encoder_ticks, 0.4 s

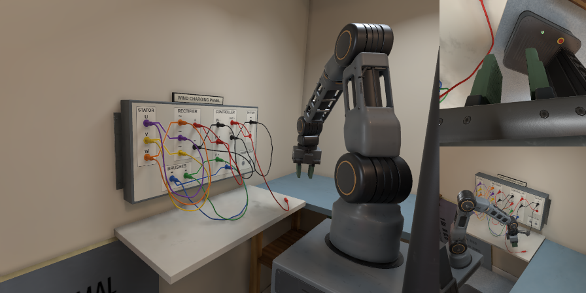R joints 44 9 125 -4 38 15, 330 -267 148, 8 -13 -99, -83 -56 0, 31. Torso joints 504. Base. Camera -62 615 378, 69 -71 -15, -72 -70 3
2544,2150,3469,2008,2476,2221,31,504,0,0,2048

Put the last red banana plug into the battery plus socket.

2551,2256,3504,1730,2230,2557,27,503,0,0,2048
